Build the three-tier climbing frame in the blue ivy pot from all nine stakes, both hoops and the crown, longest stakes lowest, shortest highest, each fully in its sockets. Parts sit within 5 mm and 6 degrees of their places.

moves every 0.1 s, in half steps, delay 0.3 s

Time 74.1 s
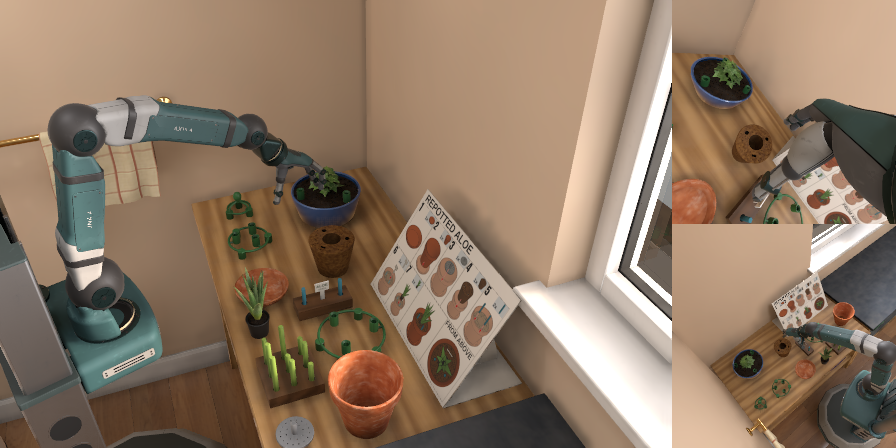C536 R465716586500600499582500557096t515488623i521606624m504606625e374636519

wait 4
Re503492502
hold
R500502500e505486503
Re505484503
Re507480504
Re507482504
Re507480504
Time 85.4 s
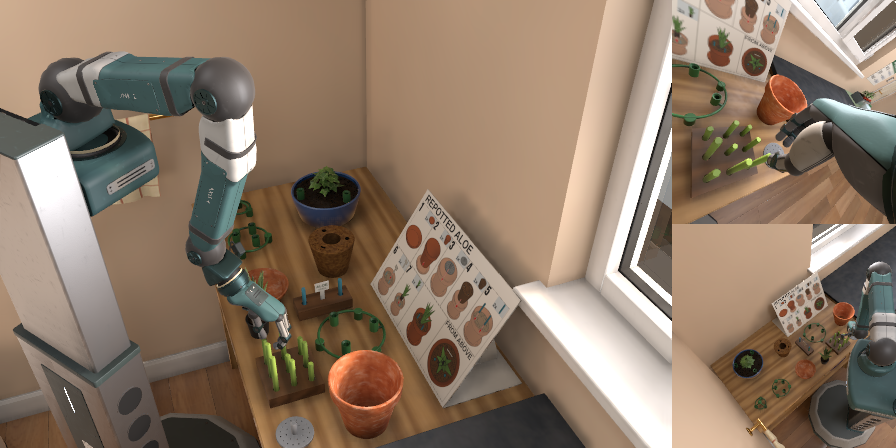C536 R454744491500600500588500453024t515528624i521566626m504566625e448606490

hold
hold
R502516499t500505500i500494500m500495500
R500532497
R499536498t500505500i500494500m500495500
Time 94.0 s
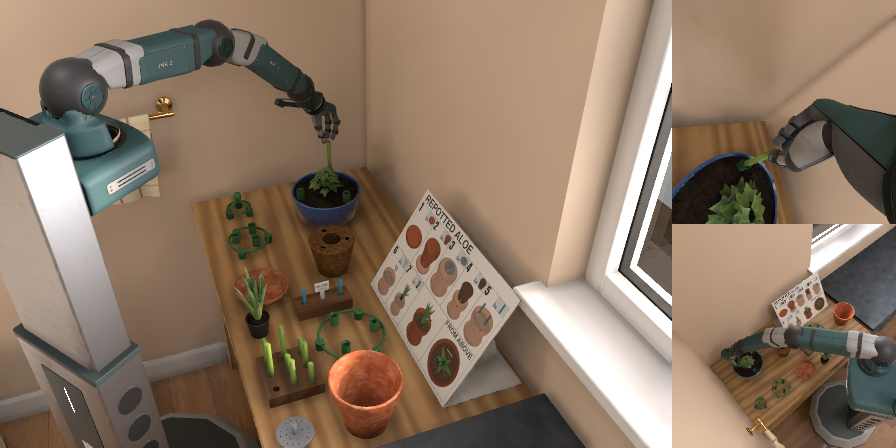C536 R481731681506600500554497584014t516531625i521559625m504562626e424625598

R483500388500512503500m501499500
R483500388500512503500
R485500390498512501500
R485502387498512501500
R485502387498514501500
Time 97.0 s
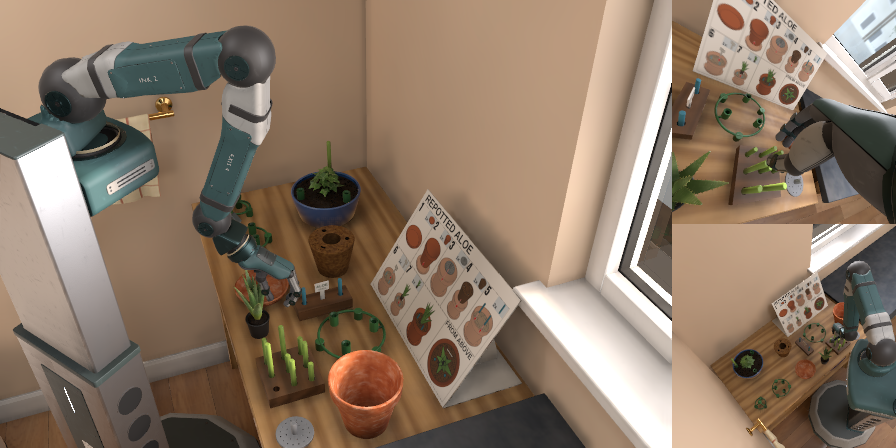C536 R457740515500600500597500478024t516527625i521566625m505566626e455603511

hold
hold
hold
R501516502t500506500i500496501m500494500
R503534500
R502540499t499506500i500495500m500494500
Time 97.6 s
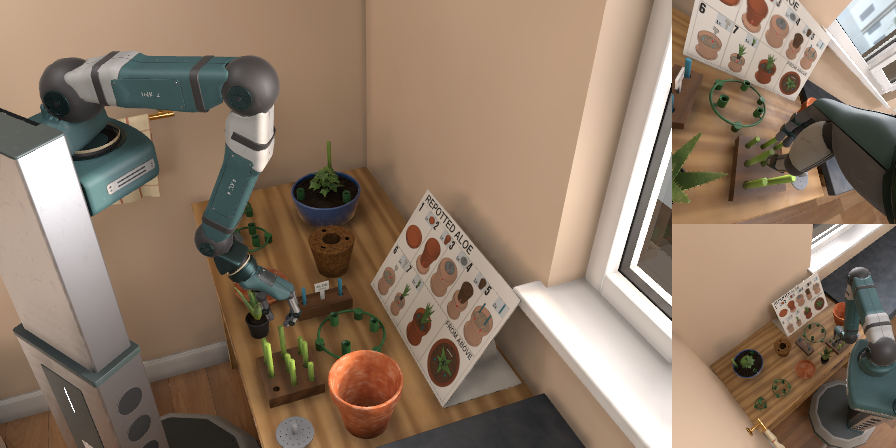C536 R456748512500600500597500476024t516527625i521566625m505566626e456612508

R502534499t499505500i500493500m500494500
R500520500t500505500i500493500m500494500
Rt500505500i500494500m500494500
Rt500506499i500492499m500494499
Rt500503499i500497499m500499499
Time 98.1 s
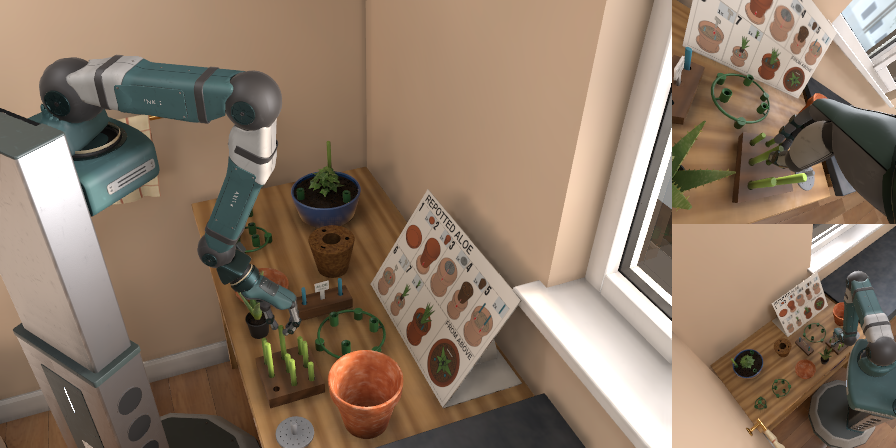C536 R457755512500600500597500476012t515533625i521560626m505559626e456619508

hold
R500494500
R500470500
R500442503
R502418511500496500500
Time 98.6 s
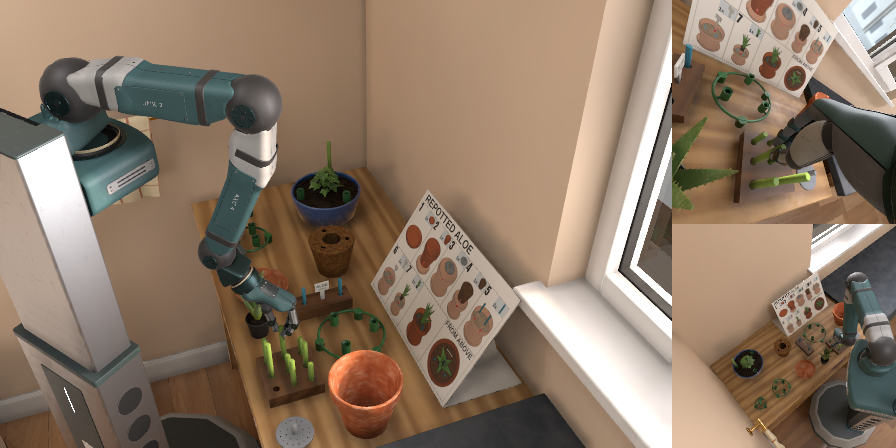C536 R457756512500600500597500476005t515535625i521555626m504555626e456620508

R506406526500492500500
R514414551500482500500
R521432577500474500500
R527458596500468500500
R530478606500466500500
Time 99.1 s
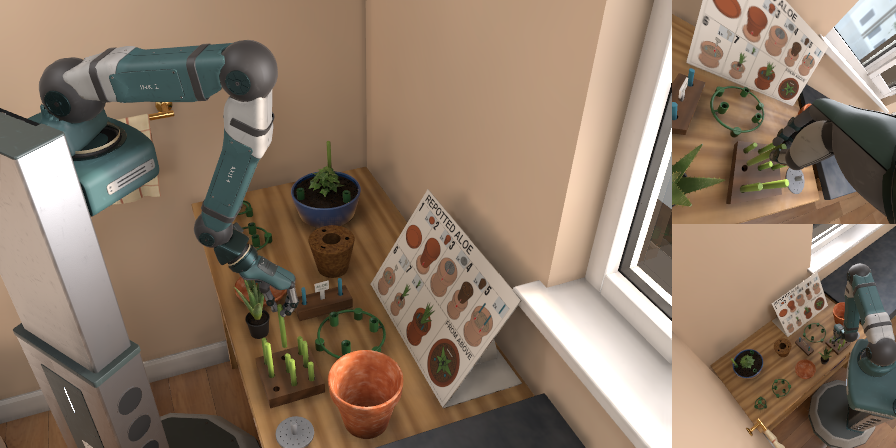C536 R457740514500600500598500478005t515535625i521555626m504556626e455603511

R531490610500464500500
R531492613500466500500
R529494614500468500500
R529494614500470500500
R531494613500472500500
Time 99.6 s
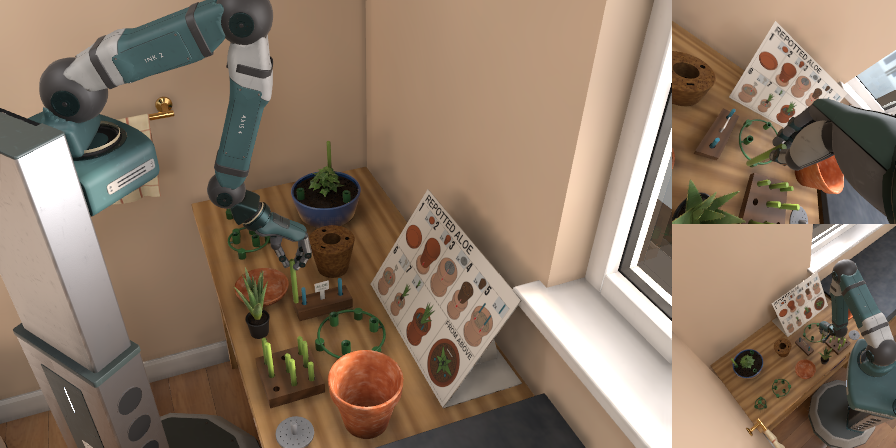C536 R464729538500600499600500507005t515535625i521555626m504556626e453590534

R531492613502472499500
R528494613502474499500
R528494613500476500500
R528492613500478500500
R527492611502480499500
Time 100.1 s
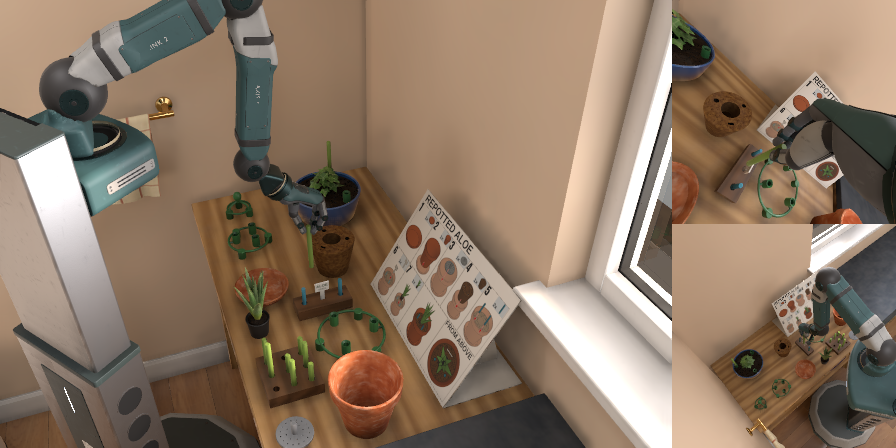C536 R472727567501600499594500534005t515535625i521555626m504556626e447586555

R530492612502480499500
R530494612500482500500
R528494610500484500500
R527492609502484499500
R528492610502484499500
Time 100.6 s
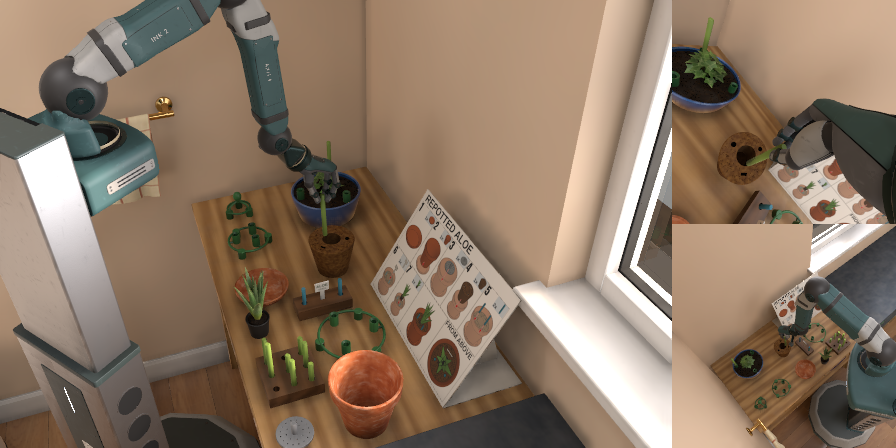C536 R480725596501600499585499553005t515535625i521555626m504556626e441586569

R528494610500486500500
R528492610502488499500
R528492607502488499500
R526494599502490499500
R522500584502492499500
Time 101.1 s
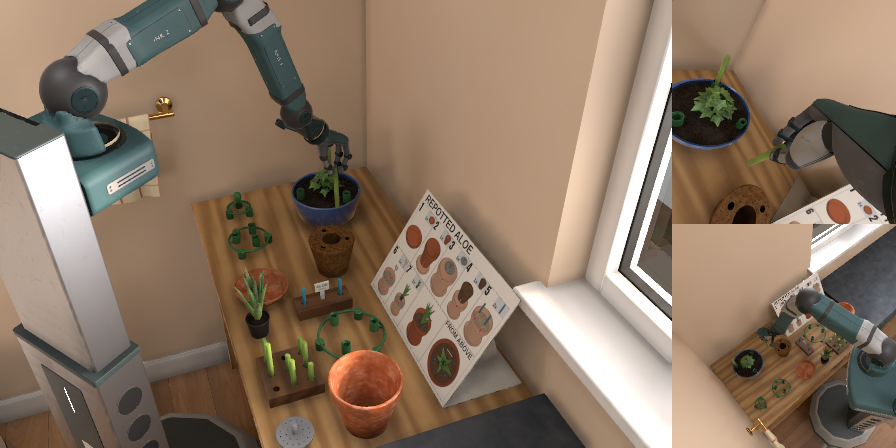C536 R488724626501600498576500565005t515535625i521555626m504556626e436592580

R513518555502494499500
R505534527
R502526509
hold
hold
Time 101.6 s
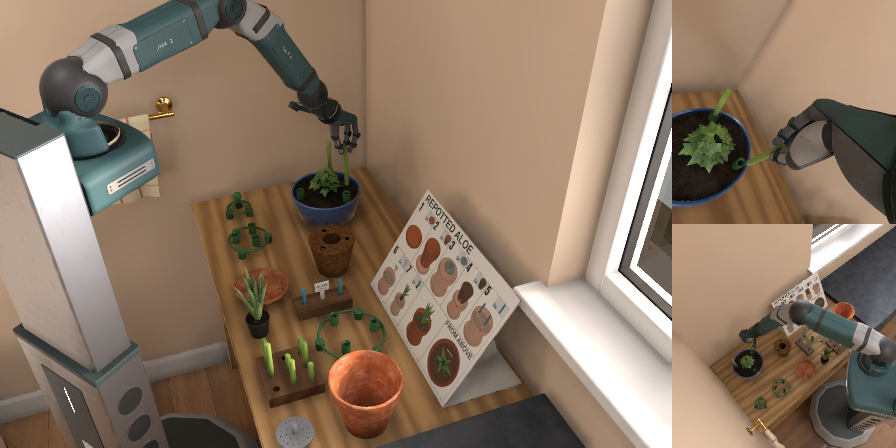C536 R494724649502600499570500571005t515535625i521555626m504556626e434604587

R499500498
hold
hold
R500500500
hold
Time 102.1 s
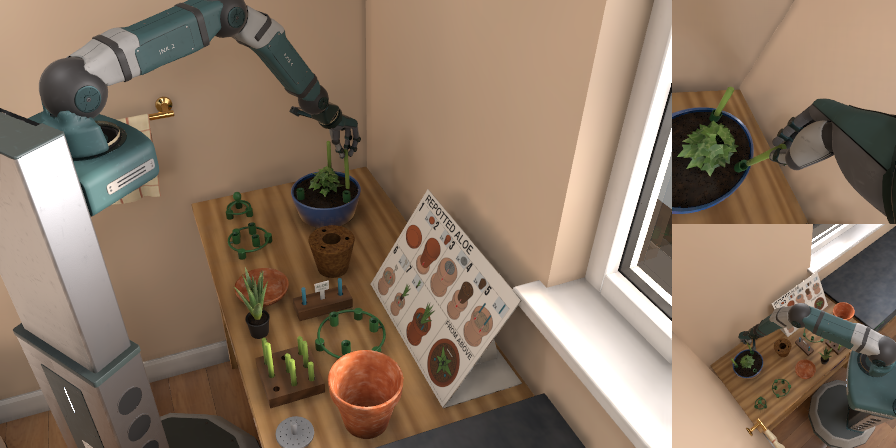C536 R494728650502600499570499571005t515535625i521555626m504556626e434607588

hold
R499506498501502502500
R499512498501504504500
R499516498
R499518498501502502500
R499524498
R500526500
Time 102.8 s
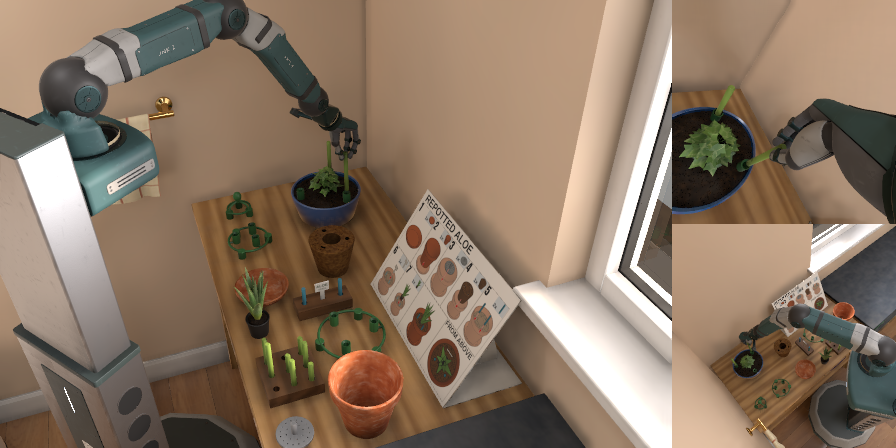C536 R494729650501600500571500570005t515535625i521555626m504556626e435609588

R501528502
R500532500
R500522500
hold
hold
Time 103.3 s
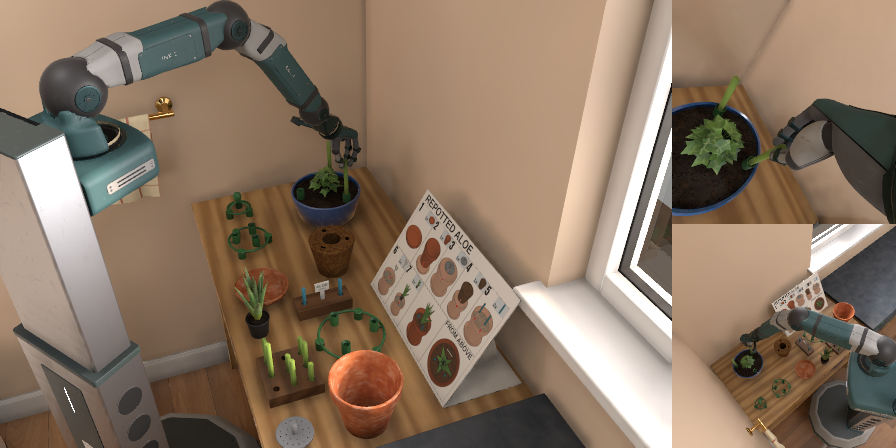C536 R493736650500600500572500569005t515535625i521555626m504556626e435614588

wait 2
R500496500t501502500i500499500
R500494500t500499500i500499500m500499500
R500488500t500498500i500502500m500502500
R500482500t500496500i500504500m500505500
R499468496t500490499i500513499m500510499
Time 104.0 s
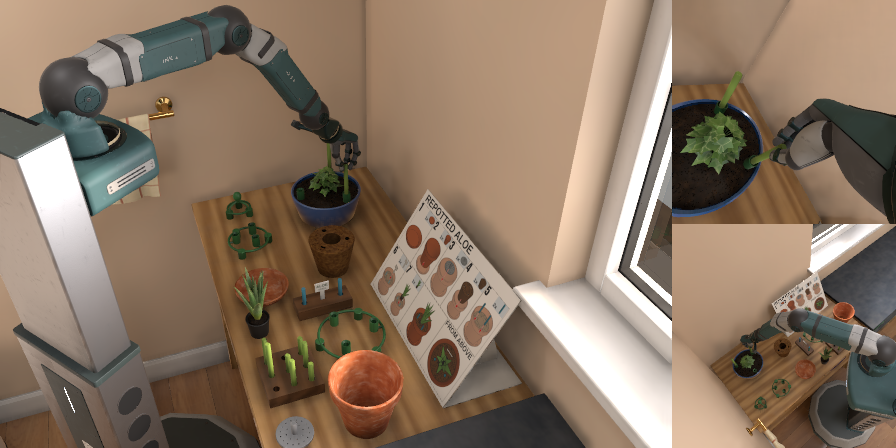C536 R493738650500600500572500569006t515535625i522556626m504556626e435617589

R495458488t500493500i500510500m500510500
R490464467500504500500t500496500m500506500
R483482441498506501500
R475494416498508501500
R471498401500510500500
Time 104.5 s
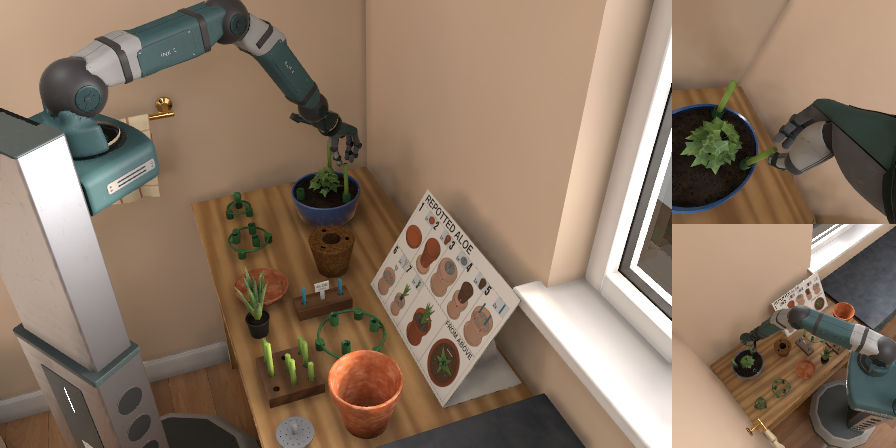C536 R493731649501600500572499569023t515527624i522565625m504564625e435610588

R470500394500512500500
R469500393498512501500
R469500393498512501500
R470500394498514501500
R470502391498516501500
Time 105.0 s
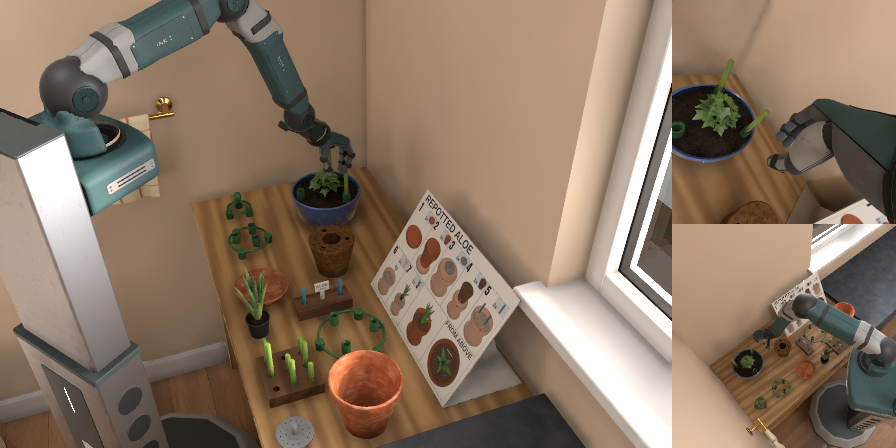C536 R487729627501600501577499563025t515527625i522567626m504566625e437597581

R470502391500516500500
R470502391500518500500
R472500393498518501500
R470500391498520501500
R470500391498520501500
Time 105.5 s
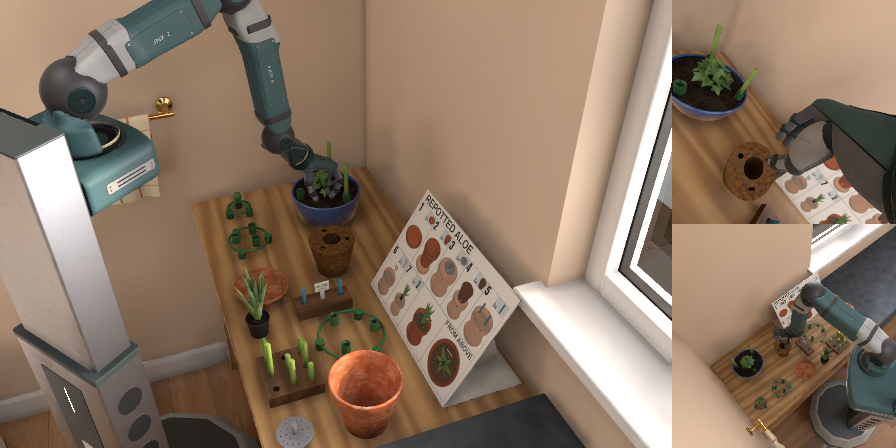C536 R478729598501600501585499552025t515527625i522567626m504566625e441590571

R470502391498522501500
R472502393500524500500
R470500391500526500500
R469500390500528500500
R470502388500530500500
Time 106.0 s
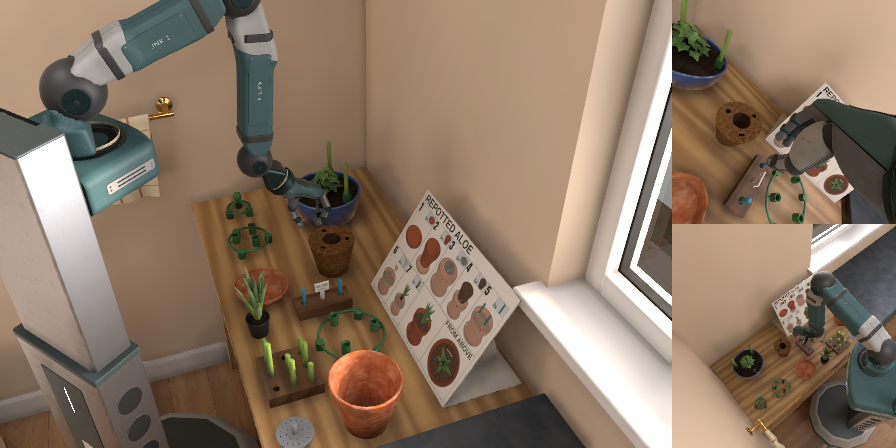C536 R470729570500600500594500535025t515527625i522567626m504566625e447588558

R470502388498532501500
R469500390498532501500
R469500390497534500500
R469500390499536498500
R469502390500538500500
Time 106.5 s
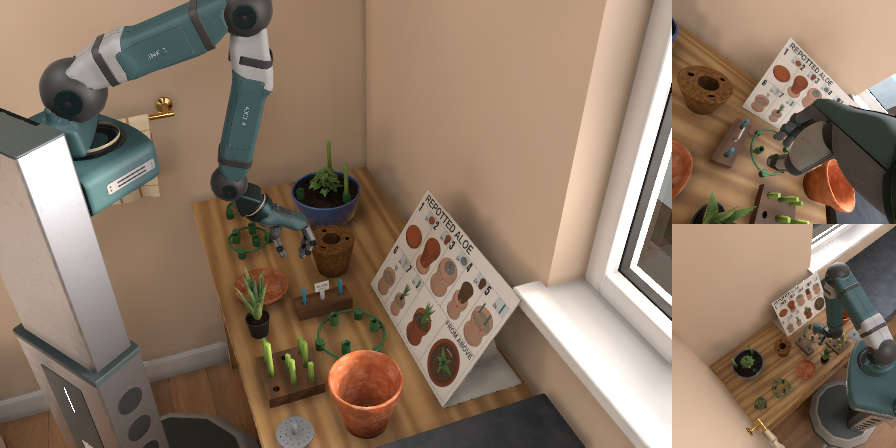C536 R462729542500600501600500509025t515527625i522567626m504566625e453590537

R469514390498538501500
R468528395498536501500
R474554411498530501500
R481576432497522500500
R489574459497512500500
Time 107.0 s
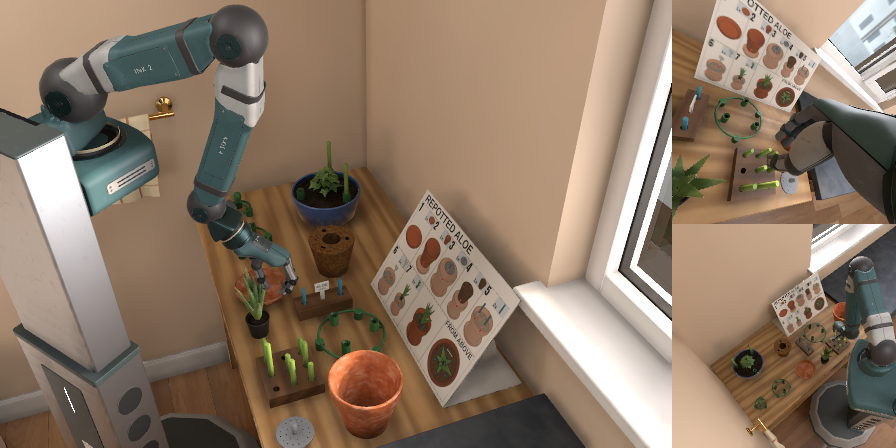C536 R454730514500600501597500476025t515527625i522567626m504566625e452593511

R494560481500506500500
R498534494500502500500
hold
R499500498
hold
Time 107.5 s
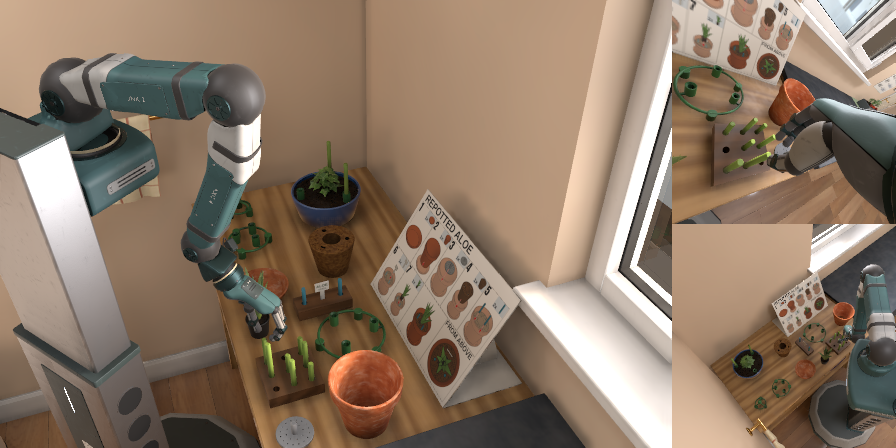C536 R451746499500600500591500459025t515527625i522567626m504566625e451611495

hold
hold
R500518500t500507500i500493500m500495500
R500534500
R500538500t500507500i500492500m500495500
R500534500t500506499i500492499m500494499
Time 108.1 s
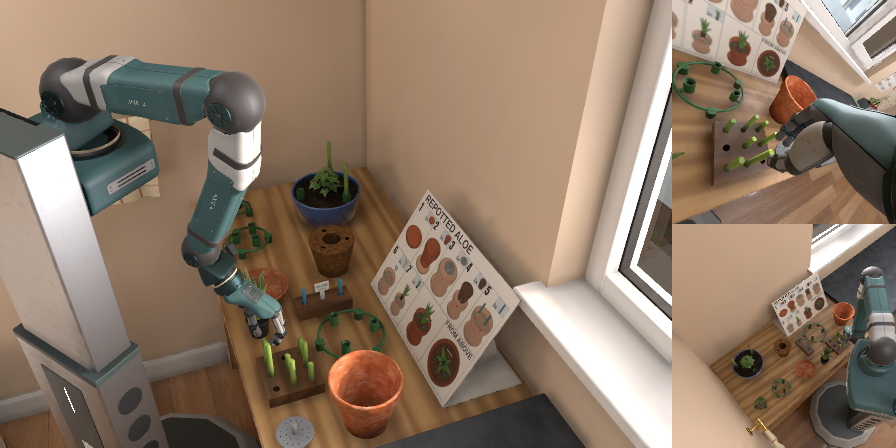C536 R450748499500600500591500459025t515527625i522567626m504566625e451612495

R500520500t500506500i500493500m500495500
R500506500t500505500i500493500m500495500
Rt500500499m499500500
Rt500502498i499498498m500500499
hold
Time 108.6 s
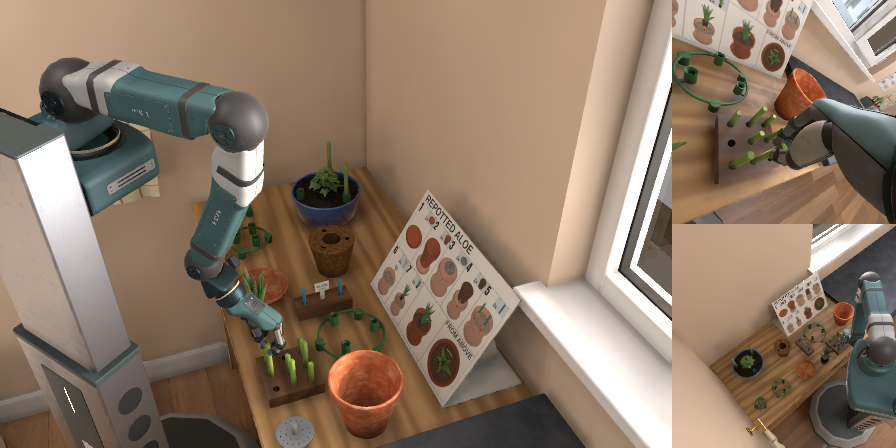C536 R450756499500600500591500459006t515536625i522555626m504558625e452621495

R500496500t500506499i499498499m500496499
R500472500
R500442500t500504500
R500416503
R502400509500496500500
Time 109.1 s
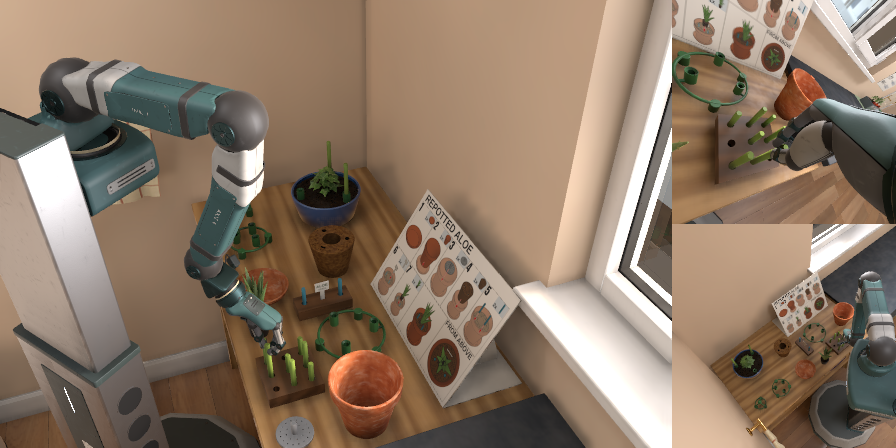C536 R450755499500600500591500459003t515537624i521553626m504558625e452620495

R509400529500488500500
R513412552500480500500
R521436577500472500500
R528460594500466500500
R529482604500464500500
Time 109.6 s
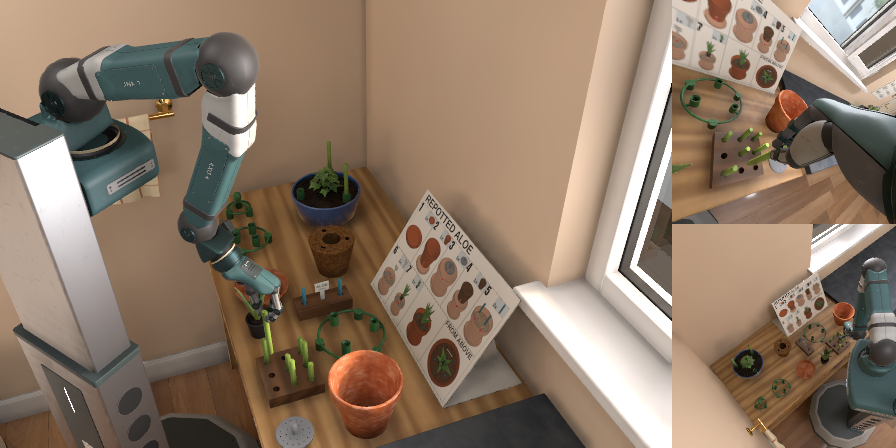C536 R451732503500600500593500464003t515537625i521552626m504557626e450598498

R530494609500462500500
R531500610501462502500
R532500615500464500500
R532500615502464499500
R529500614502466499500
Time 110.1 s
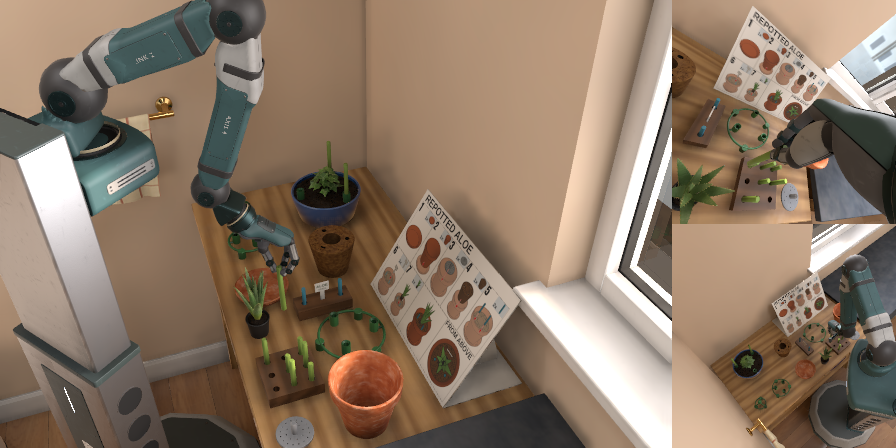C536 R458724528500600499600500496003t515537625i521552626m504557626e451586522

R527500614500468500500
R524498614501470502500
R522498615502470499500
R518500616502472499500
R515500616500474500500
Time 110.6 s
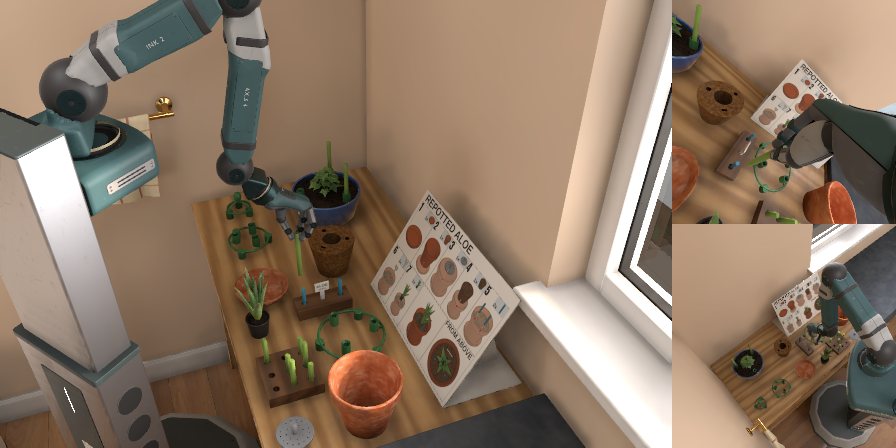C536 R466724557500600499596500527003t515537625i521552626m504557626e449584547

R512498616500474500500
R507498615502474499500
R501498615502476499500
R497498613500478500500
R492498614500478500500
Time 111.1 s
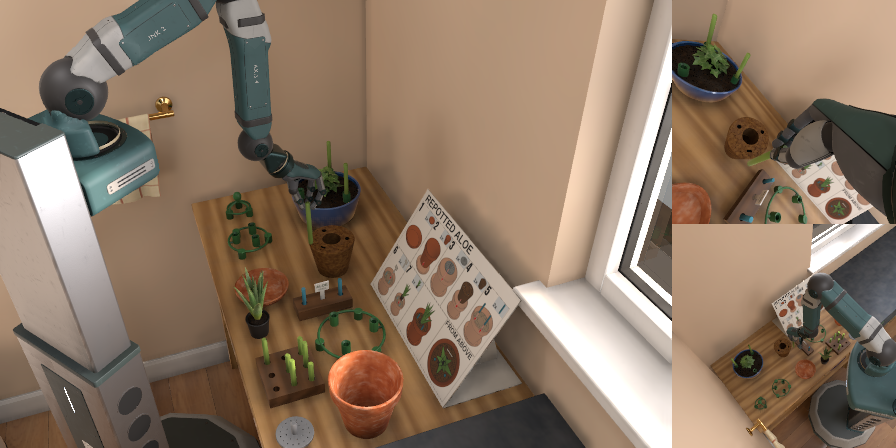C536 R470724587501600499587500550003t515537625i521552626m504557626e442583565

R487500614502478499500
R481500613502478499500
R478498613500478500500
R476498613500480500500
R474498611502482499500
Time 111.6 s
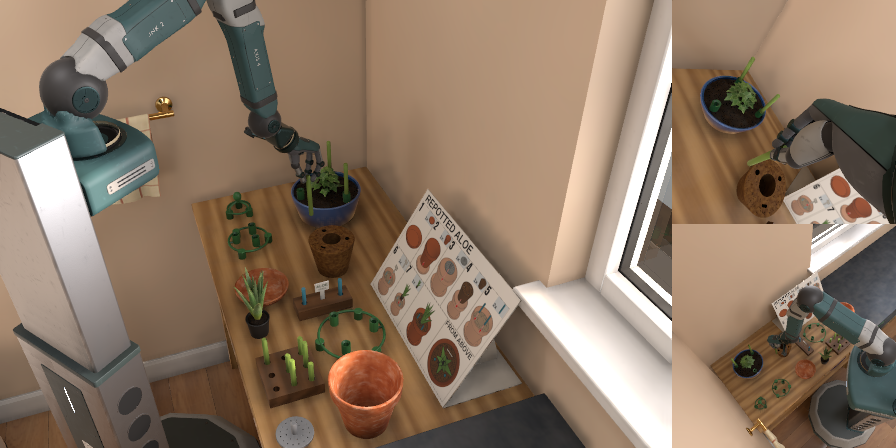C536 R468724616502600499574499567003t515537625i521552626m504557626e433585579

R474498609502482499500
R477500599502484499500
R479506583500488500500
R486520554500492500500
R492534528
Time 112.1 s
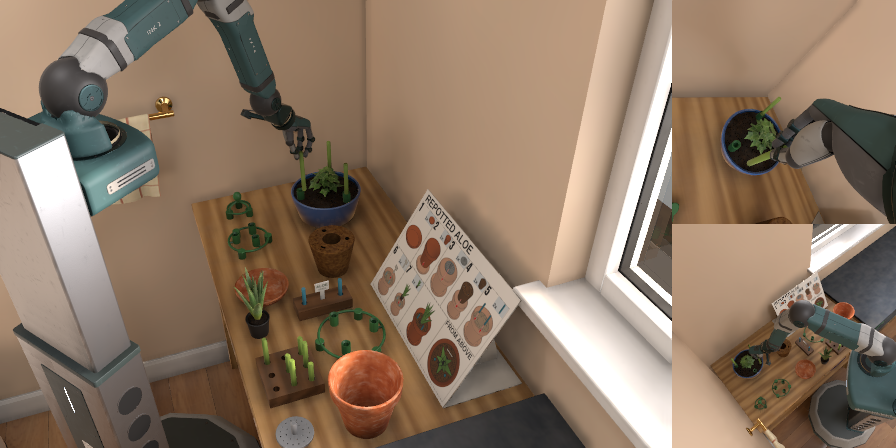C536 R462723645502600499560499580003t515537625i521552626m504557626e424590591

R496526511
R500508503502500499500
hold
hold
hold
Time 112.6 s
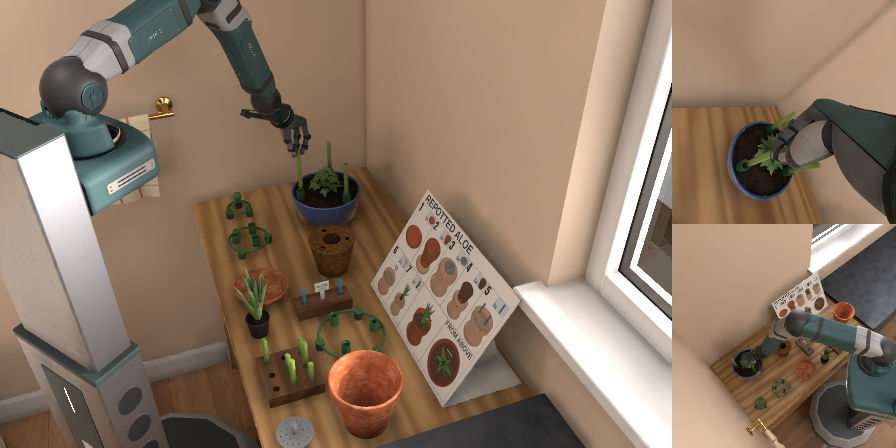C536 R460729655502600499556500583003t515537625i521552626m504557626e422598596

R500506500500502503500
R497512500498502504500
R497516500
R500518500
R500522500
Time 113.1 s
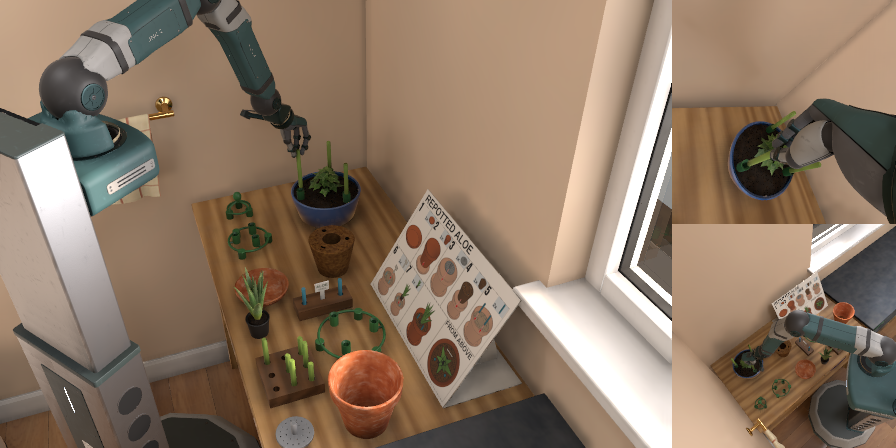C536 R460729655501600499557500582003t515537625i521552626m504557626e422598596

R500524500
R500528500
R500528500
R500518500
hold
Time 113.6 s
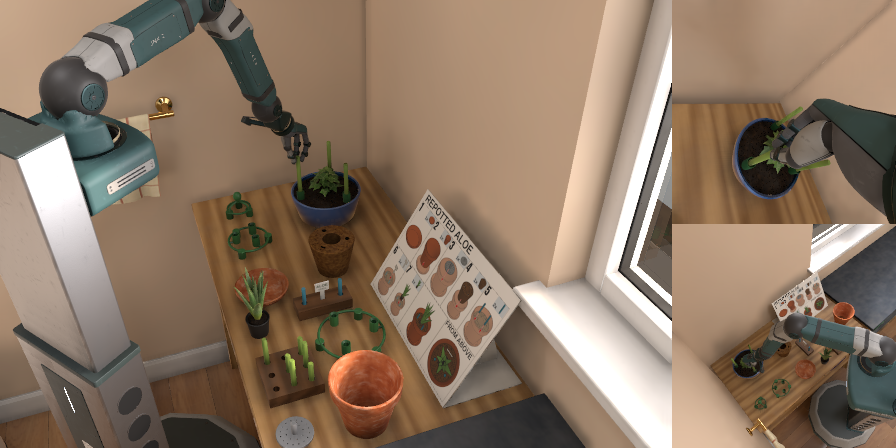C536 R459735655500600499557501582003t515537625i521552626m504557626e422603597

hold
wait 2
R502498499t499502500i500499500m500499500
R502494499t500499500i500501500m500499500
R500488500t500498500i500502500m500502500
R500480500501502502500t500496500i500504500m500504500
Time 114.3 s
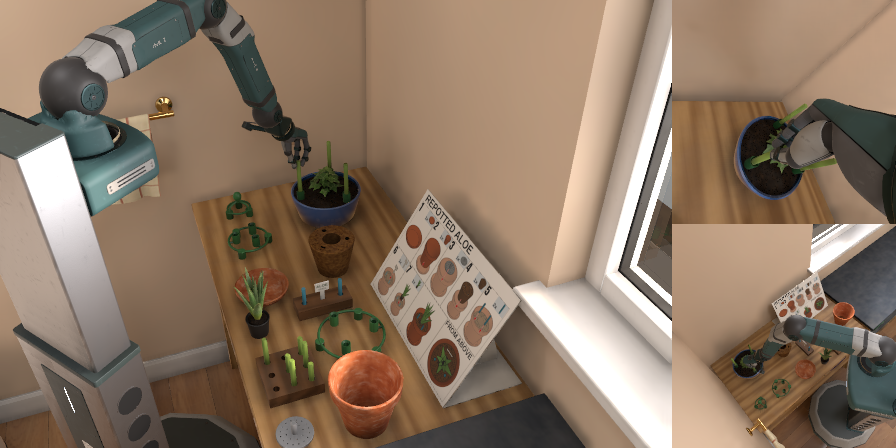C536 R459738655501600499557501582003t515537625i521552626m504557626e423606598

R502466496500504503500t500490499i500514500m500510499
R502458487500508506500t500480499i500527500m500521499
R506472474501514507500t500478500i500522500
R511494454501520510500t500484500i500518499m501515500
R515508437500528516500
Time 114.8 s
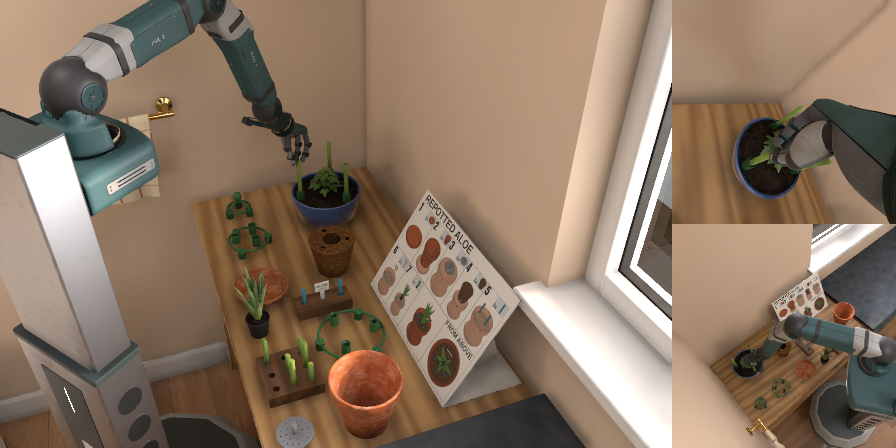C536 R460734655500600499558501581012t515532625i521557626m503562626e422602597

R520514425501532517500
R519516421501534517500i500501500
R521516419501536517500
R521516419500536516500
R521516419502536514500
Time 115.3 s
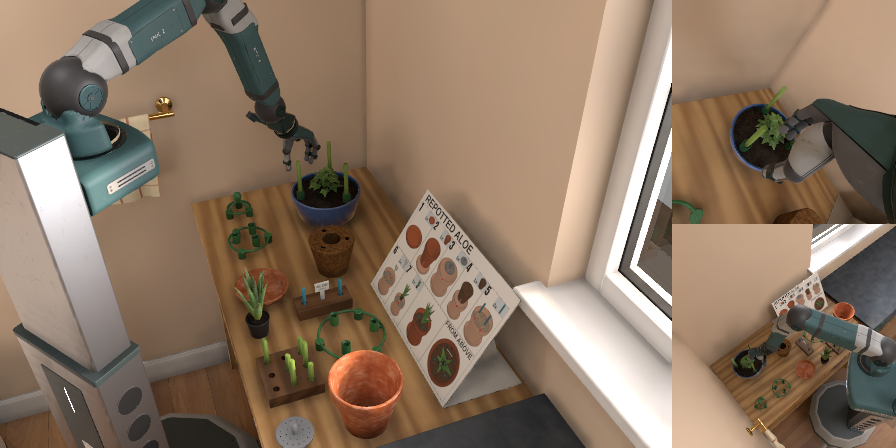C536 R462732642489599501573508567056t515511625i521583625m504582625e427597592

R519516421502536514500
R517516422502536514500
R519516423502536514500
R519516423500536513500
R517516422500536513500
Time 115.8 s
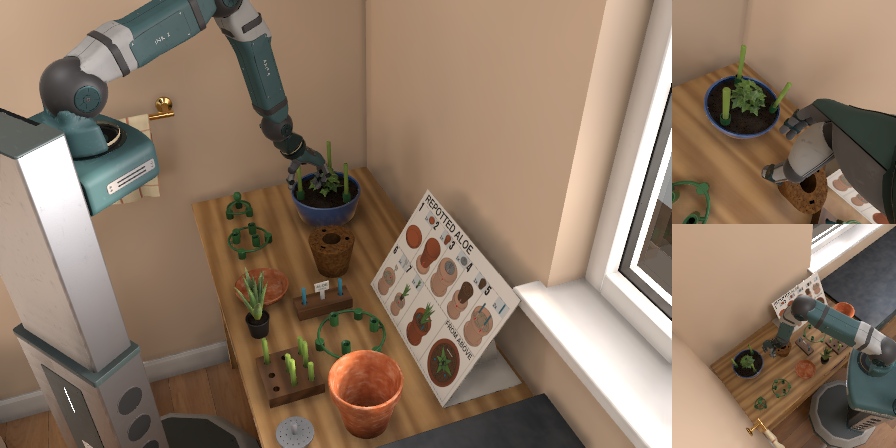C536 R467736622476597509590518540057t515511625i521583625m504583625e435596584

R517514425502536512500
R516514426502536512500
R516516426502536512500
R517514425502538512500
R517514428503538510500
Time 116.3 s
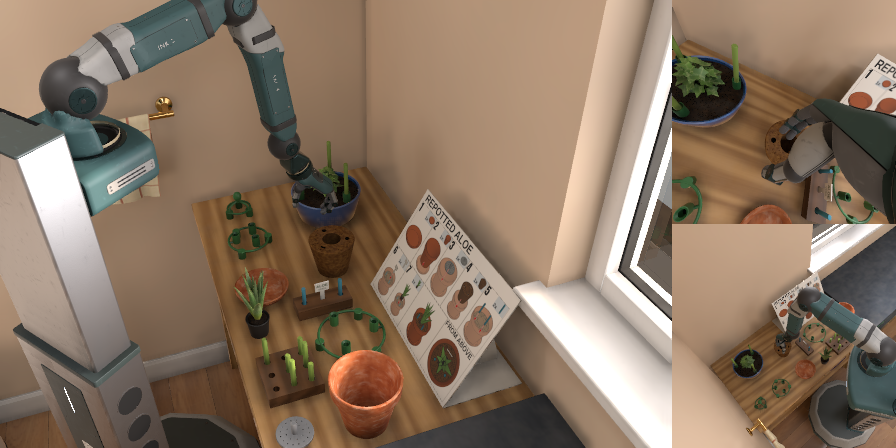C536 R471740602469593520595530508057t515511625i521583625m504583625e442597574

R516514429503536510500
R514514427502536511500
R514514427503536510500
R514514427502538509500
R514514427502538509500
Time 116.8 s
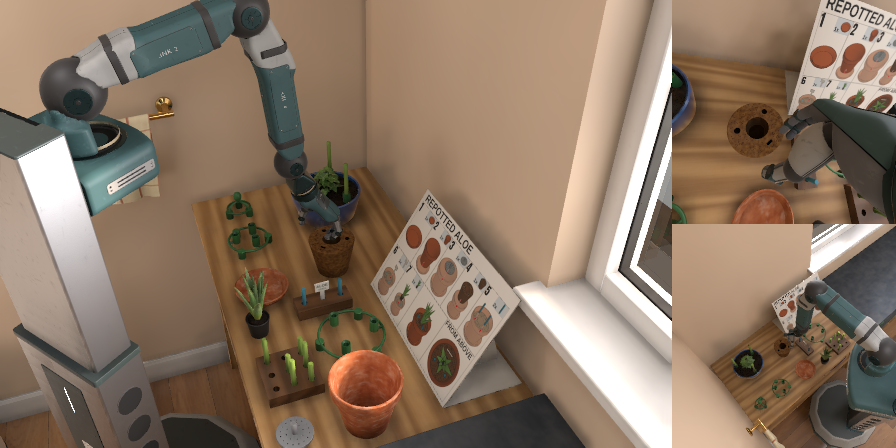C536 R475744584469589534589539477057t515511625i521583625m504583625e449599563

R514514427502538509500
R513514429502538509500
R511514430502536509500
R511514430502536509500
R513514429502538509500
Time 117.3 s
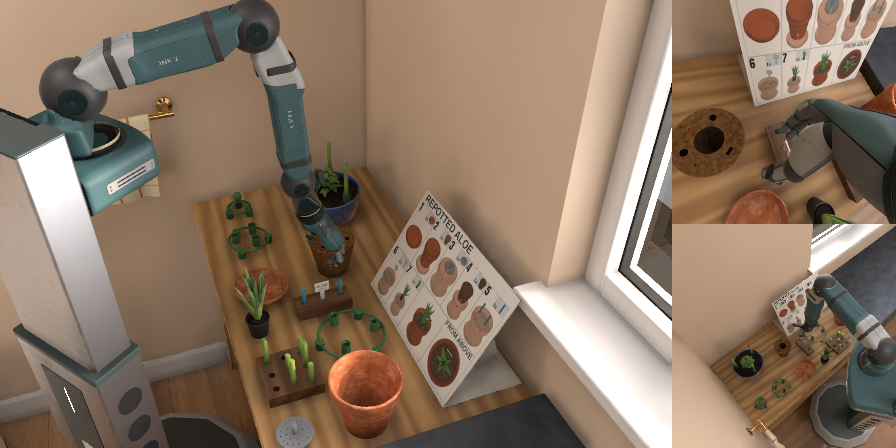C536 R479747566476585546572548449057t515511625i521583625m504583625e454602550

R513514429502538509500
R511514430502538509500
R511514430502538509500
R511514430502538509500
R511514430502538509500
